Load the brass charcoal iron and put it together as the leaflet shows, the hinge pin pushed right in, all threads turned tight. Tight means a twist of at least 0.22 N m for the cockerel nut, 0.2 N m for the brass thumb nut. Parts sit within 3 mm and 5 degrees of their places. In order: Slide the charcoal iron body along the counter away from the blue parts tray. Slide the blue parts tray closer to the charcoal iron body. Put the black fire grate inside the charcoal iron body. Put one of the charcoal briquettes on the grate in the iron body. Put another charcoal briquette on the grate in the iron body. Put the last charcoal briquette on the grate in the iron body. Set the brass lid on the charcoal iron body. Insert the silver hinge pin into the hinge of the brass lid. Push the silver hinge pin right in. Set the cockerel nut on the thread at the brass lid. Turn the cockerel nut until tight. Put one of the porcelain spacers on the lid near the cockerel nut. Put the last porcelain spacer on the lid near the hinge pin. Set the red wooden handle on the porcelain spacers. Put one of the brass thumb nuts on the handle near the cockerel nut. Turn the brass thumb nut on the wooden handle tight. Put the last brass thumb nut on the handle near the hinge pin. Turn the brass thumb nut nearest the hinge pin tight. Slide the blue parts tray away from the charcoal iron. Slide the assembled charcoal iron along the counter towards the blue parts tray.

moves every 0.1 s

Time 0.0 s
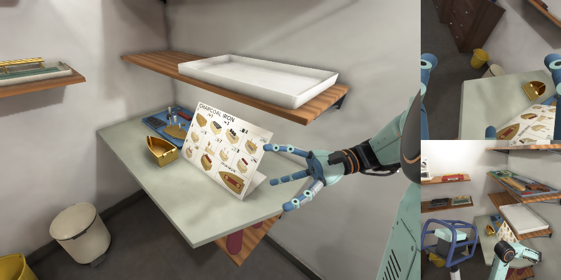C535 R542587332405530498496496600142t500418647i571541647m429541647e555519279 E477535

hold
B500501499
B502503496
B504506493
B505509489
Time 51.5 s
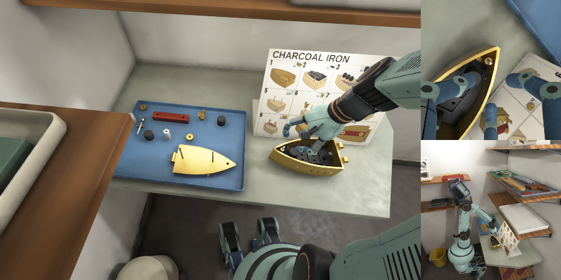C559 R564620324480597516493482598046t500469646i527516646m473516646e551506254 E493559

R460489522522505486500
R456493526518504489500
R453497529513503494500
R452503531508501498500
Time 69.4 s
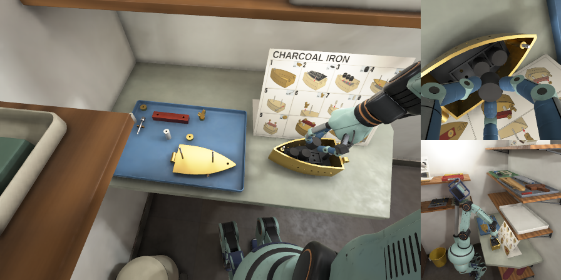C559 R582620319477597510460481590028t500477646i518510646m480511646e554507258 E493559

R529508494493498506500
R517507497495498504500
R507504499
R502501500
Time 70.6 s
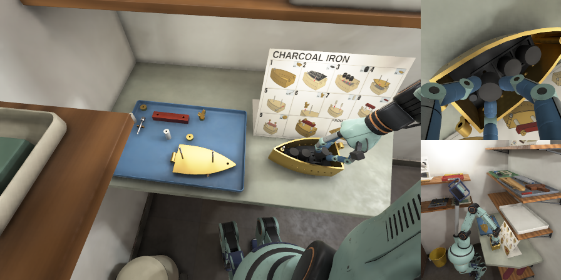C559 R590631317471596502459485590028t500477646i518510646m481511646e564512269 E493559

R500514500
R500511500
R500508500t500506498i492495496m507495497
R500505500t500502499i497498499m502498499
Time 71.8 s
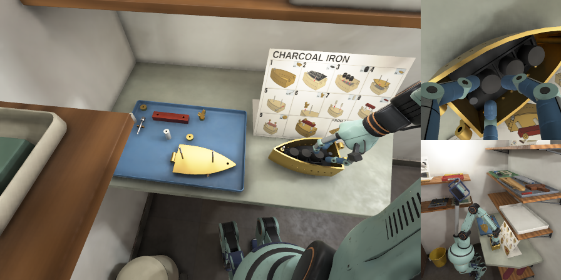C559 R590631317471596503459485590034t500475646i521512647m477512646e564512270 E493559

R500484500
R500491499t500498501
R500497500
hold
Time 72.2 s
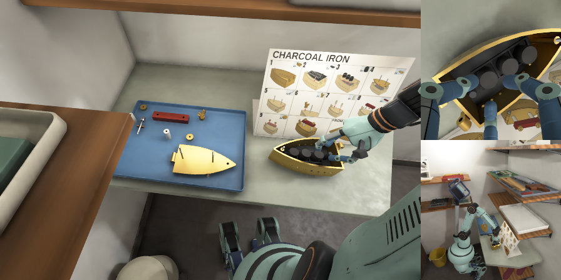C559 R590627317471596502459485590038t500473647i523513647m477513646e563511268 E493559

hold
R494494501501503498500t500494500i505503500m495503500
R486488504502507495500t500483500i516509500m485509500
R473486507504512493500t500472500i525515500m475515500
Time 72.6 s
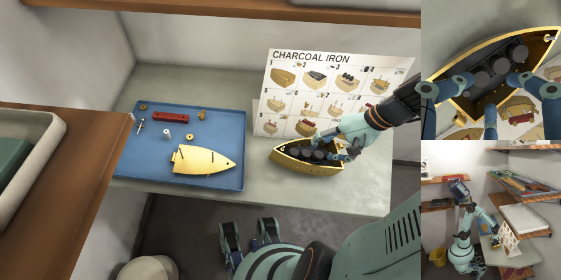C559 R588625318475597505463485592048t500467647i527516647m472516647e559509264 E493559

R462486509506516491500t500465500i532518500m468519500
R451488511509518491500t500462500i535520500m466520500
R444491511511519493500i523513500m478513500
R442493509511519497500t500486500i515509499m485509499
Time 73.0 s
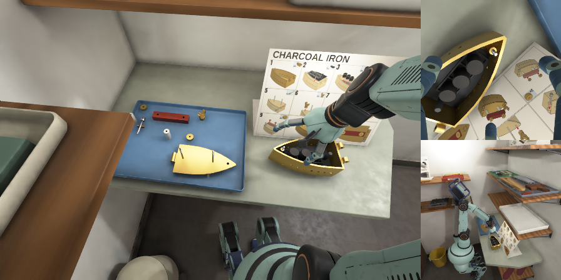C559 R565620323493597524489476596139t500422647i567539648m434538647e548505246 E493559

R442495507510519500500t500493499i506503499
R440498504507518504500t500496499
R440500500505517507500
R441503496502517509500t500500499
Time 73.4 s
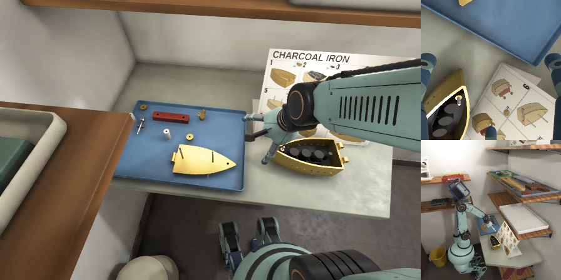C559 R539619325497594535517466593142t500417647i571541647m429541647e552504237 E493559

R441506492500517511500t500501500
R443510488496518511500
R444513485493520511500
R445518484488522509500
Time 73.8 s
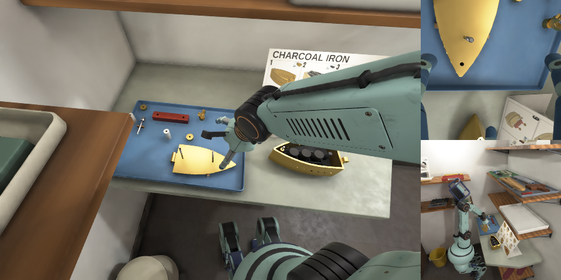C559 R517622320493594532544474586142t500418647i571541647m429541647e554505244 E493559

R447521485484523507500
R451523488482523503500
R456525491481523501500
R467524494483520499500
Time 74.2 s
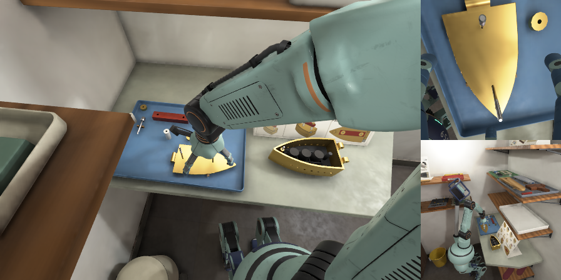C559 R496632314496599510573496568142t500418647i571541647m429541647e542509262 E493559

R478520497486516498500
R487514498490511498500
R493510499494507499500
R497505500
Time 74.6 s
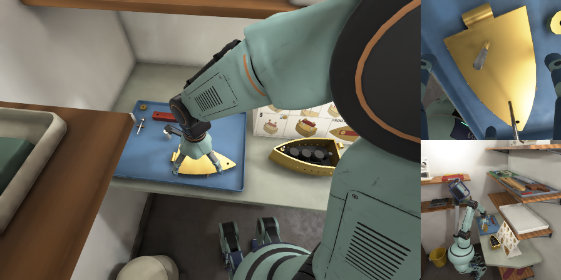C559 R489639312500600494585503553142t500418647i571541647m429541647e533514272 E493559

R499501501499501500500
R500500500
hold
R501501500
R501507500
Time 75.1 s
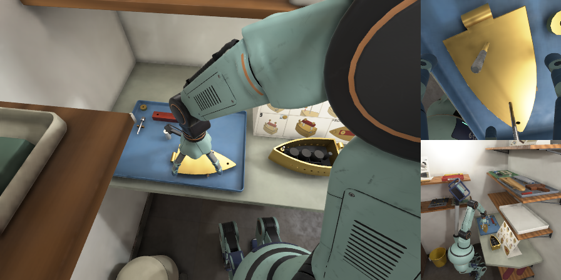C559 R489639313499600494585504553142t500418647i571541647m429541647e533515273 E493559

R500514500
R499516501
R500514501
R500509500
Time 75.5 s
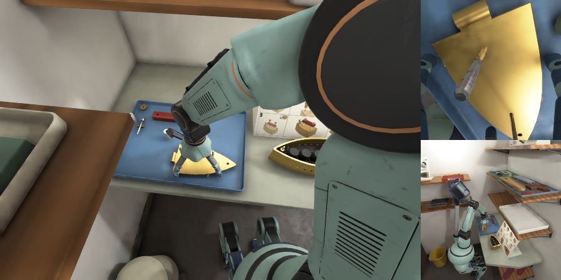C559 R489644313500600494585504553142t500418647i571541647m429541647e530517276 E493559

hold
Ri499500500
Rt500505500i494497500m504497500
hold
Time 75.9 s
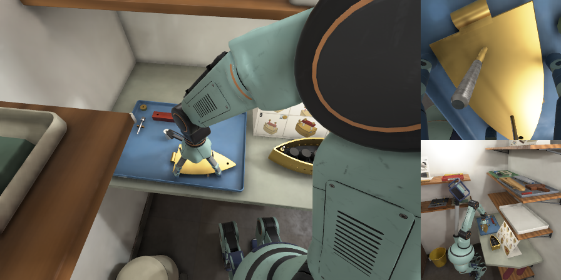C559 R489645313499600495585503553142t500419647i572541646m430541647e530517276 E493559

Rt500505500
Rt500503500i493496501m499501500
Rt500503500i493496502
Rt500499500i492496502
Rt500498500i492496502
hold
Ri493496501
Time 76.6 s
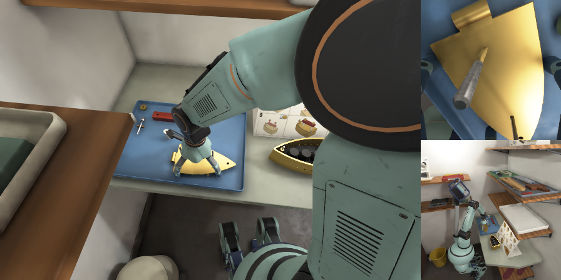C559 R489645313499600495585503553140t500422647i566538645m431540647e530517276 E493559

Ri493496501
Ri493496501
Rt500511502i484491504m513492504
Rt500522504i470482504m528484506
Rt500532503i457475500m541477503
Ri456474499m537483502
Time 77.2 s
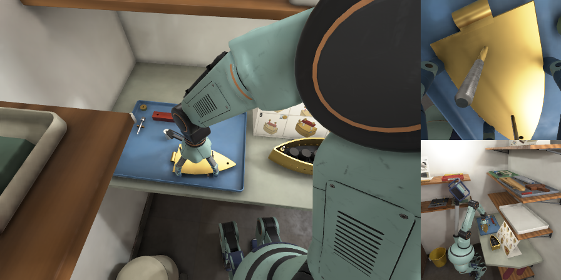C559 R489645313499600495585503553126t500430649i565538645m439530650e530517276 E493559

Ri454472499m533490501
Rt500521501i458473500m532496501
R500500500m533498501
Rm534500501
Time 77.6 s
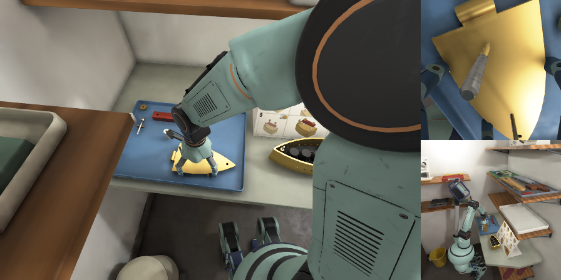C559 R489645313500600494585503553122t500435649i566539645m441527651e530517276 E493559

Rt501520501i458471500m534501500
R499500501t501520501i457471500m534503500
hold
Rt501519500i456471500m534503499
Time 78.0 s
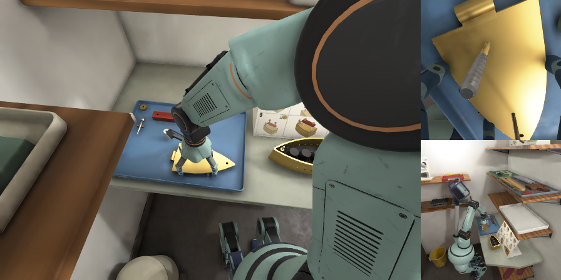C559 R489645313500600494585503553122t500435649i568538645m443529651e530517276 E493559

Rt501518500m533503499
Rt501517501m533504499
Rt502517501i454471500m532504499
Rt502516501i453471500m532504499
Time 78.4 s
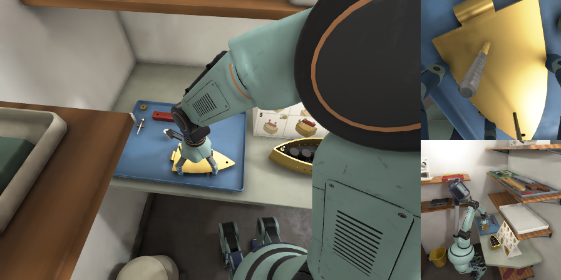C559 R489645313500600494585503553122t500435649i569538645m444531651e530517276 E493559

Rt502516501m531505499
Rt502516501i452471500
Rt502516501m530505499
Rt502515501i451472500m529505499
Rt503515501
R500502500t503515501i450472500m528504499
R500504500t503515501m527504500
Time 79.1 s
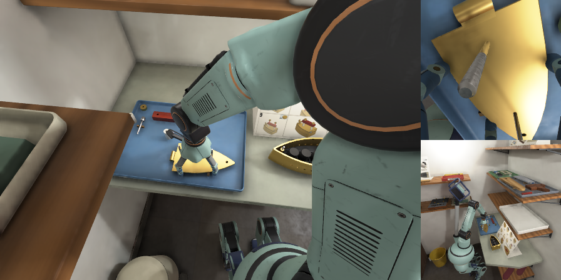C559 R489645313500600494585503553122t500435649i570538645m445532651e530517277 E493559

R500505500t503515501
Rt503515501i450472500m527504500
Rt503515501i449472500
Rt503515501
Rt503515501
Rt503515501
Rt503515501
Rt503514501
Rt503514501m526504500
Rt503513501i451473501m525504500
R501504500t503512501i452473501m523505500
R501502500t503511501i452474501
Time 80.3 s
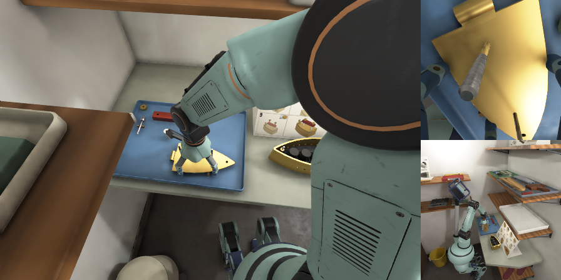C559 R489645313500600494585503553123t500435649i569538645m444532651e529517277 E493559

R501500500t503511501i453474501m522505500
R501498499t503511501
R500496499t503511501m521505500
R500494500t503511501
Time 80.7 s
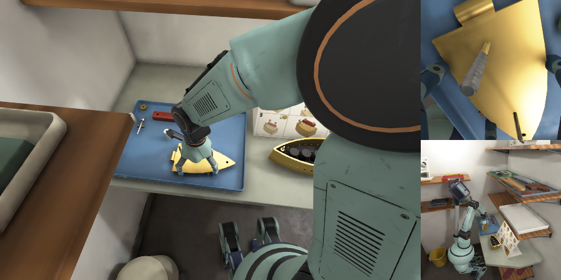C559 R489645312500600494585504553122t500435649i568539645m444532651e530517276 E493559

R500493500t503510501i454474502
R500492500t503511501i455473501m520506500
R500491500t503511501
R500491500t503511501i456472501
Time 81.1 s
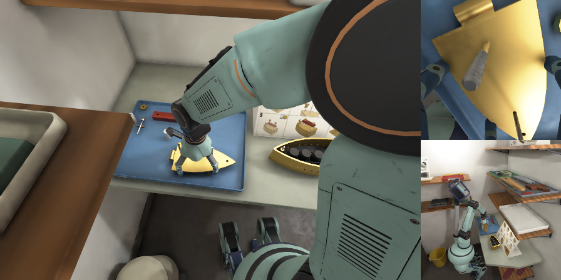C559 R489642313500600493585504553123t500435649i567539645m444532651e531516275 E493559

R500488500t503511501m519506500
R500487500t503511501
R500489500t503511501
R500493500t503511501
